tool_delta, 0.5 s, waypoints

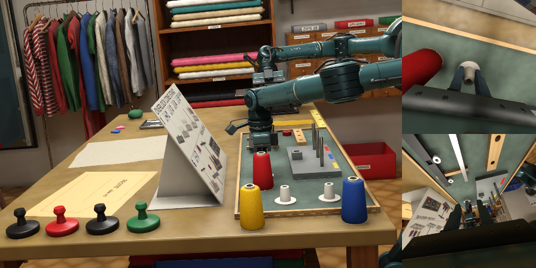R 209 321 1645, -5 71 -70, 100 -1 -8, 36. L 135 448 1322, 0 100 0, 10 0 100, 25. Base. Camera 476, -2 24 97, 100 10 0

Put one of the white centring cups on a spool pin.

R500500500 L464531413500501500496 B500500500
